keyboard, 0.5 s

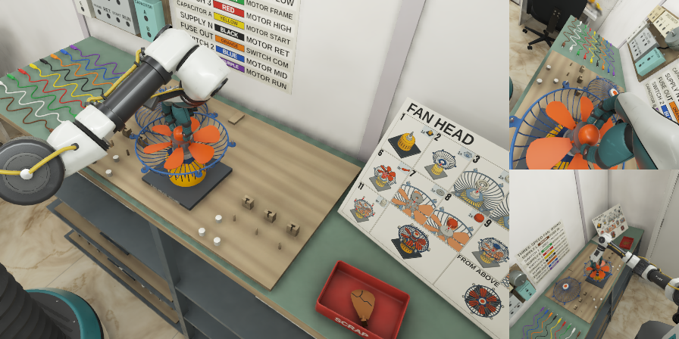R -156 567 659, 0 100 1, -60 -1 80, 30, tips 15 25 125, 24 69 126, 6 69 125, -10 40 66, -22 39 60. Base. Camera 731, 1 72 69, 100 -1 0

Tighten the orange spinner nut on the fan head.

> d1 s1 e20 x18 thumb 1 14 -4 index -1 -9 -2 middle 0 -6 -2 ring 0 0 -2 little 1 0 -2
